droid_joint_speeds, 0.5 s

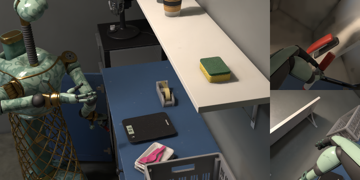R joints 124 55 68 117 0 18 21, 461 -40 1078, 20 98 6, 98 -20 1, 81, tips 13 -10 103, 18 89 104, 3 90 105. L joints 56 -10 -11 99 59 54 42, 154 316 509, -10 21 -97, -30 -94 -17, 5, tips 13 -25 104, 13 -47 105, 5 -38 53. Torso joints 544. Camera 1435 -872 1907, -55 63 -55, 77 63 -4

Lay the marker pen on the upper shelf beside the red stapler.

[0.00, 0.00, 0.00, 0.00, 0.00, 0.00, 0.00, 0.00, 0.000, 0.000, 0.000, 0.000, 0.000, 0.000, 0.000, 0.000, 0.000, 0.14, -0.02, -0.25, -0.39, -0.29, -0.35, -0.39, 1.00, 0.000, 0.000, 0.000, 0.000, 0.000, 0.000, 0.000, 0.000, 0.000, 0.000]
